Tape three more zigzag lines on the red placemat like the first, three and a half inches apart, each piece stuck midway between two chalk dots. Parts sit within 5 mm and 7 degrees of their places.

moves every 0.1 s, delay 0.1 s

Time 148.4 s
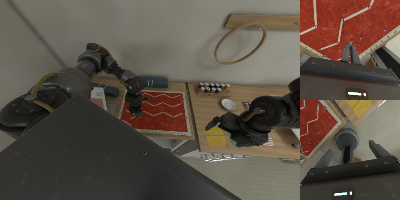C556 R574607276500600500585500447110e630525258 L480666324500600500542501409006e436574362 E532556

L505516484e514518496
L501509494500502500500e504508498
hold
L500501500
hold
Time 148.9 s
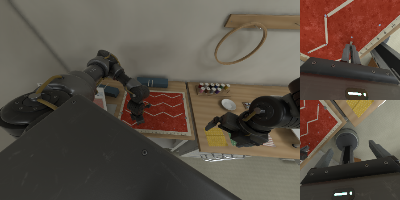C556 R574607276500600500585500447110e630525258 L482672318500600501538501407006e445581360 E532556

hold
L500507500
L500515500499500499500
L500515500
L500510500500499500510
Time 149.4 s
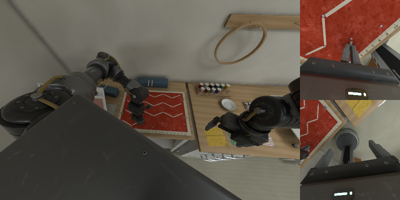C556 R574607276500600500585500447110e630525258 L482676318500600500538500408006e443584359 E532556

hold
L500501499500500500500
L500500500
L500499501
L500495503501500499500
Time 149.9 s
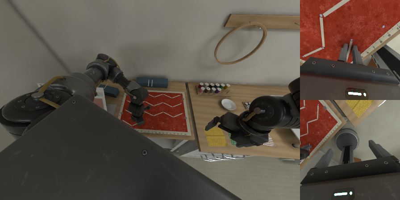C556 R574607276500600500585500447110e630525258 L482678318500600500538500408016e442585359 E532556

L501491505502500499500
L500495507502500499500
L500502509502500499500
L499508507502500500500
L499510503
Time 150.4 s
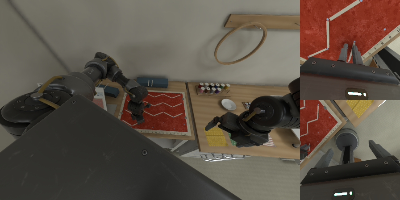C556 R574607276500600500585500447110e630525258 L482676321502600503538502408016e440584359 E532556

L500507500500500501500
L500504500499500502500
L500504500499500503500
L500504500499500503500
L500503500499500503500
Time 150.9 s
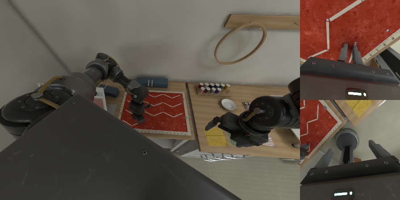C556 R574607276500600500585500447110e630525258 L482678322498600502538502408016e442585359 E532556

hold
L499499500
L496496498
L485495494
L475498490
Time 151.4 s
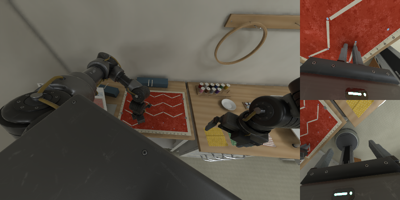C556 R574607276500600500585500447110e630525258 L481677321497600501538502408016e444584359 E532556

L479504491
L491508496500500499500
L499506500501500498500
L501504501501500498500
L501503501501500497500
